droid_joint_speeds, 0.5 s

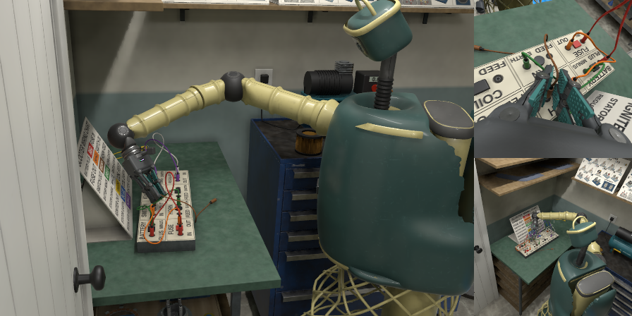R joints 100 24 70 81 -33 -87 -106, 713 31 87, -64 33 -70, 46 89 1, 11. Torso joints 595. Base. Camera 212 1372 813, 16 -91 -38, -98 -19 4

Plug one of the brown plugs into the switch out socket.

[-0.01, -0.01, -0.01, -0.04, 0.01, -0.01, -0.01, 0.99, 0.000, 0.000, 0.000, 0.000]
